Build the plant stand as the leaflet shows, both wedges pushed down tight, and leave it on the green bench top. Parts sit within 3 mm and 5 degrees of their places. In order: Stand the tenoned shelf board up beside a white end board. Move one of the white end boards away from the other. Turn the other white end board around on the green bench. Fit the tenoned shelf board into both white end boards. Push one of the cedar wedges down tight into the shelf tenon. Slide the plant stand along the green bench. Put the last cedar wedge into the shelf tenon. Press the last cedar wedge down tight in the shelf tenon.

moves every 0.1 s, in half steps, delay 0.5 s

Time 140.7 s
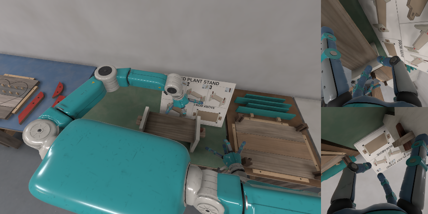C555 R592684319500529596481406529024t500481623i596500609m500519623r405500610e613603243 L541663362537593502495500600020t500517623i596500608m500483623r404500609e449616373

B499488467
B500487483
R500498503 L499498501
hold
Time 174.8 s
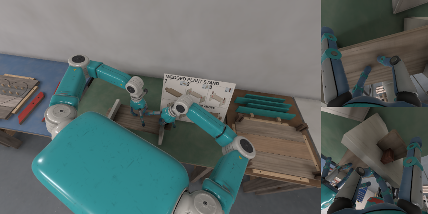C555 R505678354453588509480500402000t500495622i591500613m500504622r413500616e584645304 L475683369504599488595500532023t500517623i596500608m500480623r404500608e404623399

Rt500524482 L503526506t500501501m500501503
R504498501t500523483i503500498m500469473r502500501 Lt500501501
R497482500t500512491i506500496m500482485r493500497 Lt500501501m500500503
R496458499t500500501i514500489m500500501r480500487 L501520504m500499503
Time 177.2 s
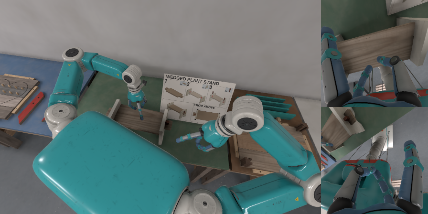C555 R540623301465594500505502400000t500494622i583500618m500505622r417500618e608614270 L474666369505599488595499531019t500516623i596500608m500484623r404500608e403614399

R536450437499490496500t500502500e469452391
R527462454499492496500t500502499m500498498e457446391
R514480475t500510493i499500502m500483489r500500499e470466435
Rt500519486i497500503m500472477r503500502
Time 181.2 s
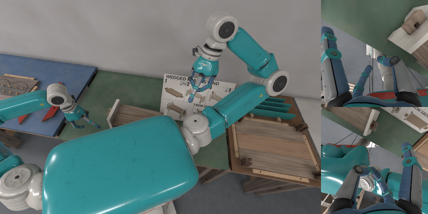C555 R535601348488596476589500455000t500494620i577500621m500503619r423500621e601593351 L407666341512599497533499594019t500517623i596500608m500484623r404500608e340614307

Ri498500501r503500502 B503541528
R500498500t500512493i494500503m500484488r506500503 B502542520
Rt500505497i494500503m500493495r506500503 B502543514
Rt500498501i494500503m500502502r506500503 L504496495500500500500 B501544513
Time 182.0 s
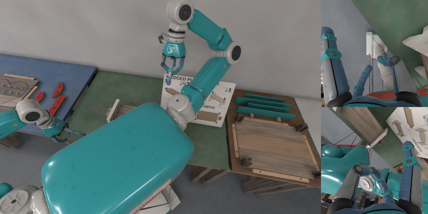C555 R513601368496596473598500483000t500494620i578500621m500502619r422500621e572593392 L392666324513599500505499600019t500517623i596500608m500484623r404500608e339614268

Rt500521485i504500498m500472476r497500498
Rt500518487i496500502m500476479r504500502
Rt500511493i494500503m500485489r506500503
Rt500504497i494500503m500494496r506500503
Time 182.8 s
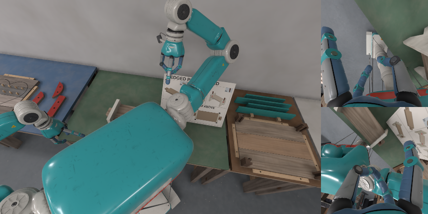C555 R513601368496596473599500483000t500494619i580500619m500502618r420500620e572593393 L392666324513599500504499600019t500517623i596500608m500484623r404500608e339614268

Rt500514492i508500496m500481487r492500496
Rt500522485i503500498m500471475r497500498
Rt500518487i496500502m500476479r503500501
R500498500t500511493i494500503m500485489r506500503 L501498498
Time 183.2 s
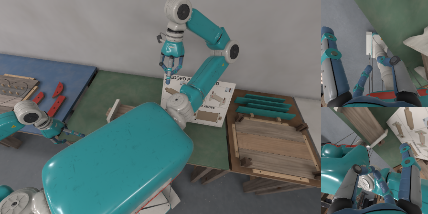C555 R513601368496596473598500483000t500492620i575500622m500505620r425500622e572593393 L392666324513599500505499600019t500517623i596500608m500484623r404500608e339614268

Rt500504497i494500503m500494496r506500503
Rt500497501i494500503m500503502r506500503
Ri499500501r502500501
Ri504500498m500502501r496500498
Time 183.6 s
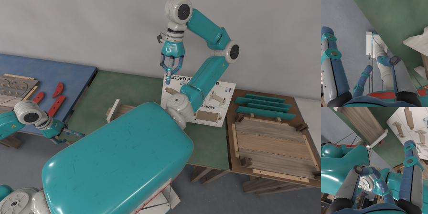C555 R513601367495596473598500482000t500495620i582500619m500502619r418500619e572593392 L392666324513599500505499600019t500517623i596500608m500484623r404500608e339614268

Rt500505496i508500496m500493495r492500496
Rt500515490i507500496m500480484
Rt500521485i502500499m500473475r498500499
Rt500515489i495500502m500479482r505500503
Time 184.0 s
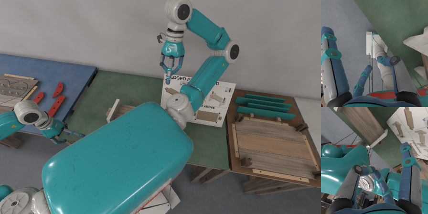C555 R513601368495596473598500482000t500493621i575500622m500504620r425500622e572593392 L392666324513599500505499600019t500517623i596500608m500484623r404500608e339614268

Rt500508494i494500503m500488491r506500503 L500498500
Rt500501499i494500503m500497498r506500503
Rt500496501i494500503m500504502r505500502
Ri501500500m500504502r500500499
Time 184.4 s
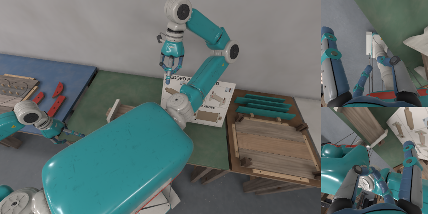C555 R513601368496596473598500483000t500495619i582500619m500502618r418500619e572593393 L392666324513599500505499600019t500517623i596500608m500484623r404500608e339614268

Rt500498501i506500497r495500497
Rt500506497i509500495m500492496r491500495
Rt500516491m500479485
Rt500522485i501500499m500471475r498500499
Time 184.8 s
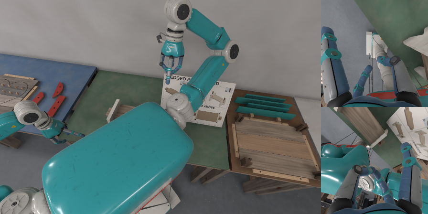C555 R513601368496596473598500483000t500493620i575500622m500503619r425500622e572593393 L392666324513599500504499600019t500517623i596500608m500484623r404500608e339614268

Rt500516489i494500503m500478482r504500502
Rt500509494i494500503m500486490r506500503
Rt500502499i494500503m500496498r506500503
Rt500497501i494500503m500503502r505500502
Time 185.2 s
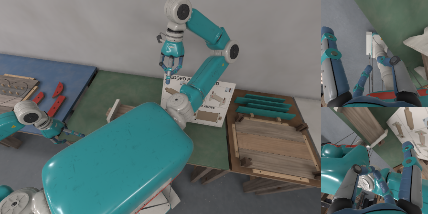C555 R513601368496596473598500483000t500494619i582500619m500503619r419500618e572593393 L392666324513599500504499600019t500517623i596500608m500484623r404500608e339614268

Rt500497501i501500500r500500501
Ri505500497r495500498
Rt500506497i509500495m500492495r492500496
Rt500516490m500479484
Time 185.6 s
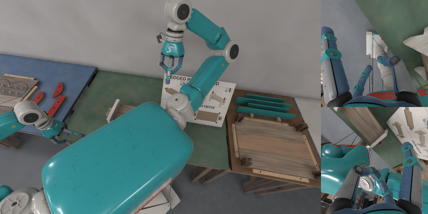C555 R513601368496596473598500483000t500494620i577500621m500503619r423500621e572593393 L392666324513599500505499600019t500517623i596500608m500484623r404500608e339614268

Rt500522484i502500499m500472474r499500499
Rt500514490i495500503m500480484r506500503
Rt500507495i494500503m500489492r506500503
Rt500500499i494500503m500499499r506500503
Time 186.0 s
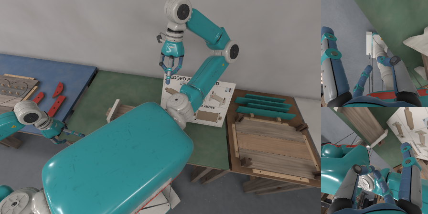C555 R513601368496596473598500483000t500491621i578500621m500505621r421500620e572593393 L392666324513599500505499600019t500517623i596500608m500484623r404500608e339614268

Rt500497501i494500503m500503502r505500502
Ri501500500m500503502r498500500
Ri506500497r494500497
Rt500507497i509500495m500492495r491500496
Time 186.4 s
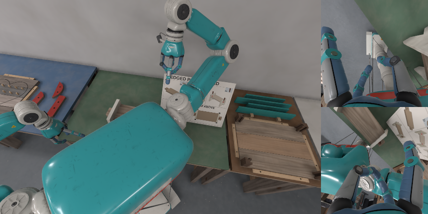C555 R513601368496596473599500483000t500494620i579500620m500502619r422500620e572593393 L392666324513599500504499600019t500517623i596500608m500484623r404500608e339614268

Rt500516490m500479484r494500497
Rt500521484i501500499m500472474r499500500
Rt500515490i494500503m500479483r505500502
Rt500508495i494500503m500488492r506500503
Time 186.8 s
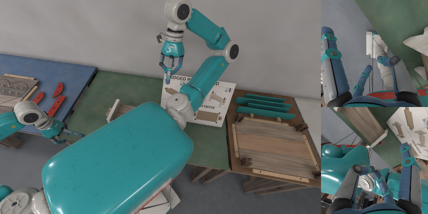C555 R513601368496596473599500483000t500491621i577500621m500505621r422500621e572593393 L392666324513599500504499600019t500517623i596500608m500484623r404500608e339614268

Rt500501499i494500503m500498498r506500503
Rt500497501i495500502m500503502r505500502
Ri501500500r500500499
Ri505500498r495500497
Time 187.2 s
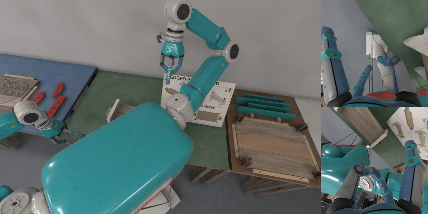C555 R513601368496596473599500483000t500495620i581500619m500502619r418500619e572593393 L392666324513599500504499600019t500517623i596500608m500484623r404500608e339614268

Rt500503499i509500496m500496498r491500496
Rt500513492m500482487
Rt500521485i502500499m500472475r499500499
Rt500519487i496500502m500475478r502500501
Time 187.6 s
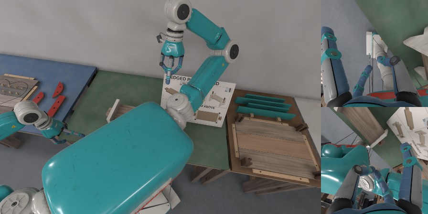C555 R513601368496596473599500483000t500492621i575500621m500504620r424500622e572593393 L392666324513599500504499600019t500517623i596500608m500484623r404500608e339614268

Rt500512492i494500503m500483487r506500503
Rt500505497i494500503m500492495r506500503
Rt500498501i494500503m500502502r506500503
Rt500497500i497500501m500503501r503500501
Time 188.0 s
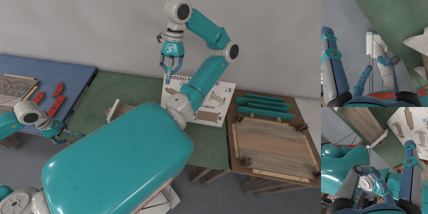C555 R513601368496596473599500483000t500495620i583500618m500502619r416500618e572593393 L392666324513599500504499600019t500517623i596500608m500484623r404500608e339614268

Rt500498500i503500498r497500499
Rt500501499i507500496m500498498r493500496
Rt500512493i508500496m500484489r493500496
Rt500520486i504500498m500473477r497500498
